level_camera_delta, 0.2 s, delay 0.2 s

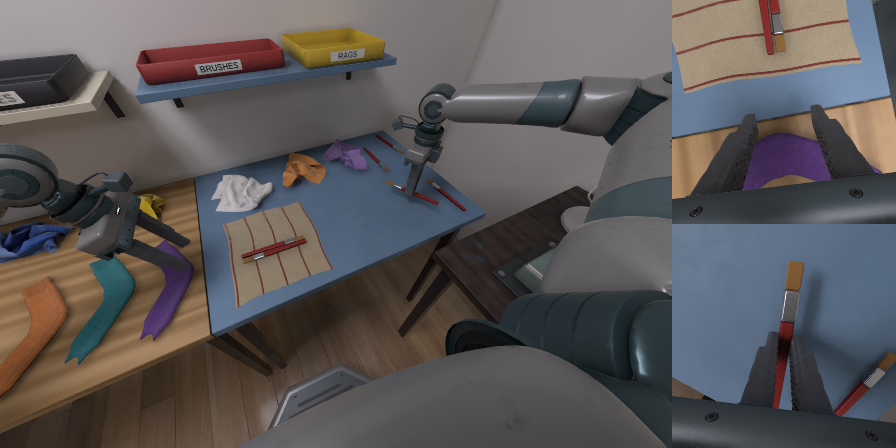R 239 472 550, 1 100 0, 60 -1 80, 13. L -348 429 280, 32 94 13, 38 0 -92, 59. Base. Head -23 49. Camera 529, 0 76 65, 100 0 0

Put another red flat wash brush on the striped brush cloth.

R442493472499483500496 L500500500
